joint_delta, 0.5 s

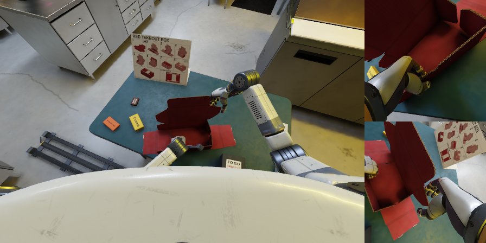R joints 24 25 -23 95 43 -87 -14, 514 -184 959, -26 -10 -96, 72 64 -26, 47, tips 15 16 124, 21 78 125, 4 78 125, -12 78 122, -27 80 109. L joints -2 6 -46 91 -14 -69 49, 347 2 770, -24 0 -97, -97 2 24, 0, tips 15 -34 122, 18 -47 123, 4 -46 122, -12 -47 122, -27 -49 109. Torso joints 870. Base. Head 0 62. Camera 112 0 1562, 47 0 -88, 0 -100 0

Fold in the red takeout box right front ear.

R498505502503512494492501t500499500i500501500m500502500r500501500l500501500 L500500500486500508502500t503478492i501509496m500502500r500500500l500500500 B500500500
